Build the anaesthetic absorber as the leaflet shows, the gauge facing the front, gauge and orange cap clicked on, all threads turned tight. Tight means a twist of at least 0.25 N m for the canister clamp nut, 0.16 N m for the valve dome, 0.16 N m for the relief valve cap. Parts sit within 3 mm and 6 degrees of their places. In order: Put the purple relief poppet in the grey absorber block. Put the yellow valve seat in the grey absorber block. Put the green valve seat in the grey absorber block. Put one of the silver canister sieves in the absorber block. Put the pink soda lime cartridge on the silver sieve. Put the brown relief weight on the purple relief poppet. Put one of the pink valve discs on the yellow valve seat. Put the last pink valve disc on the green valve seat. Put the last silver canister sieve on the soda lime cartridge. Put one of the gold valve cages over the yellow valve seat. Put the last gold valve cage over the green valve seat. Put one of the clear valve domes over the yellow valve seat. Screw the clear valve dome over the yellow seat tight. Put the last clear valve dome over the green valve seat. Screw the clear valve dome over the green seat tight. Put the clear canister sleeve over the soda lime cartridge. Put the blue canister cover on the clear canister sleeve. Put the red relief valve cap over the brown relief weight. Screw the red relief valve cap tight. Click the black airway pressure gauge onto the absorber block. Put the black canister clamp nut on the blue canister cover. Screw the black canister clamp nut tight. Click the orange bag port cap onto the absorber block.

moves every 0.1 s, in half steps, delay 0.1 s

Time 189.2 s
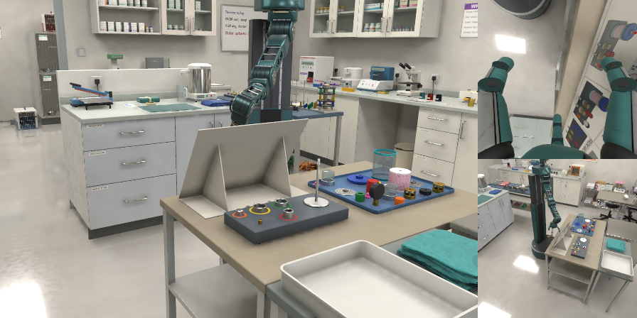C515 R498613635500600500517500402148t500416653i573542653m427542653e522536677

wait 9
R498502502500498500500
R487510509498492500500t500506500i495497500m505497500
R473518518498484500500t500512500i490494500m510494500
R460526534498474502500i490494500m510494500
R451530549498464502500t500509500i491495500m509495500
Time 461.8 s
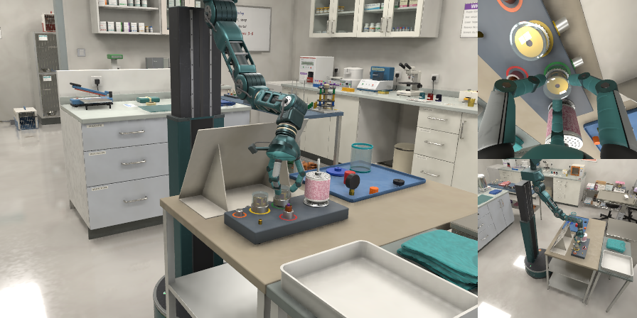C515 R529607550500600500552500585043t500471651i525515651m473515652e508538623

R500498496500540502500t500501500i499500500m501500500
R500498496500500502500t500499500i501500500m499501500
R500498498500456500500t500498500i501501500m498501500
R500500500500426500500t500497500i501500500m498501500
R498500502500408500500
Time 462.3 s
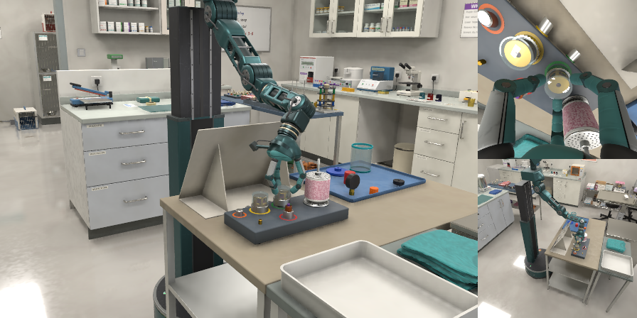C515 R529607550500600500568500574047t500469651i528516652m472516652e511533619

R498500500500398498500t500498502i501501501m500500501
R498500498498422498500t500502502m503498501
R498500498498466500500t500503501
R500502500500524500500t500505500m501499500
R500502502502576500500t500502499i499499499m502499499
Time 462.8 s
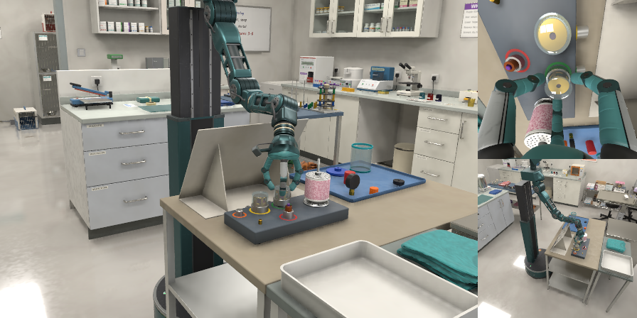C515 R529607550500600499507501600049t500469653i529517653m472516653e502544627

R500500500500596500500t500504498i494497498m506496497
R500498500500592502500t500507498i490494497m510494497
R500500500500578502500i492495498m509495497
R500498500500548502500t500501500i499499500m502499500
R500498500500514500500t500498500i502501500m498501500
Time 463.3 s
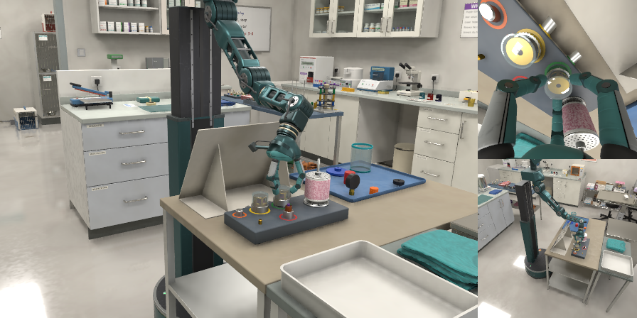C515 R529607550500600500572500570043t500472652i527516652m474515652e511532618

R500498500500468500500t500497500i503502500m497502500
R500500500500432500500t500497500i503502500m497502500
R498500502500412500500t500497500i503502500m496502500
R500500500500400498500t500495500
R498500498498412500500t500505500i496498500m504498500
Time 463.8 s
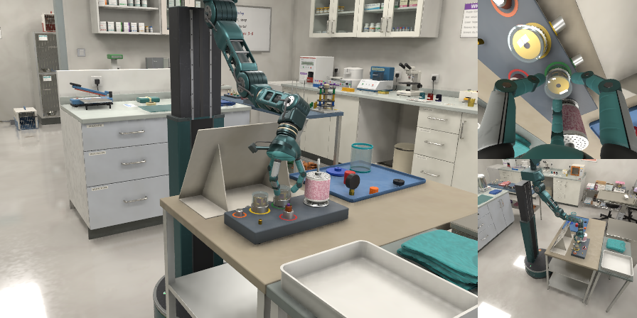C515 R529607550499600500545500589051t500468652i531518652m470517652e507539623

R498500498498452500500t500505500i491495500m507496500
R500500500500506500500t500505500i491495500m508495500
R500500500502562500500t500504500i496498500m499500500
R500500500500594500500t500503499m503498499
R500502500500594500500t500506498i494496497m507496497
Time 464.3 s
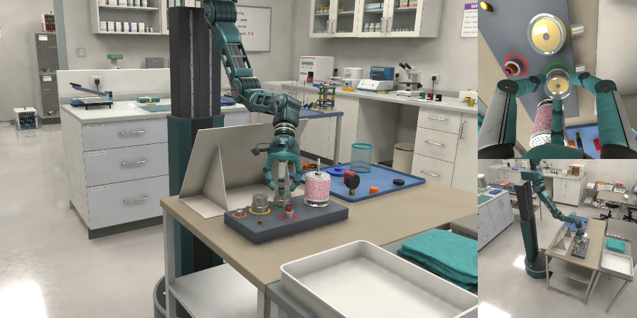C515 R529607550500600500526500597044t500471653i526515653m472516653e504542626

R502500500500586502500t500507497i491495496m511494496
R502500500500560502500t500503499i496498499m504498499
Rt500499501i500500501m499501501
R502498500500482500500t500498501i501501501m497502501
R502500500500442500500t500497500i501501500
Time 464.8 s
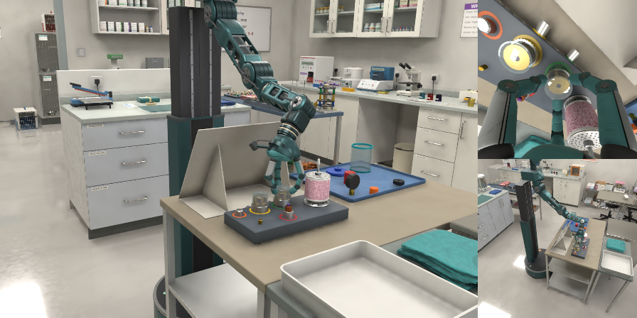C515 R529607550499600500577500564044t500472652i527516653m473516652e512530616

R500502500500416500500t500497500i502501500m497502500
R500500500500402500500t500496500i503502500m496502500
R498500500500404500500t500505499i498499499m505497499
R496500500498440500500i498499499
R498500498498488500500i498499499m505497499
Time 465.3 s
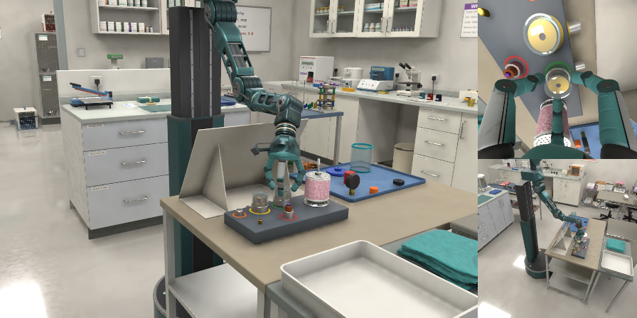C515 R529607550499600500516500599051t500468653i530517653m469518653e504543626

R500500500500546500500t500501500i499499500m501499500
R500500502502588500500t500503499i495497498m506497498
R500500500500596500500t500507498i490494497m510494497
R500500500500588500500t500509497i488493496m512493496
R500500500500570500500t500505498i494497498m506497498
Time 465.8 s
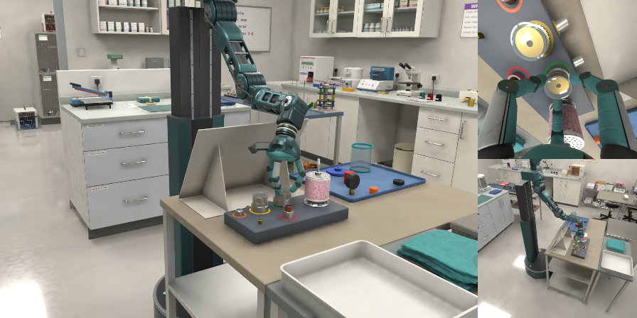C515 R529607550500600500553500585043t500472652i527516652m473515652e508538622

R500498500500536502500t500499500i500500501m499500500
R500498500500494500500t500498500i502501500m498501500
R502500500500452500500t500497500i502501500m498501500
R500500500500424500500t500497500i502501499m497502500
R500500500500406500500t500497500i503501500m497502500
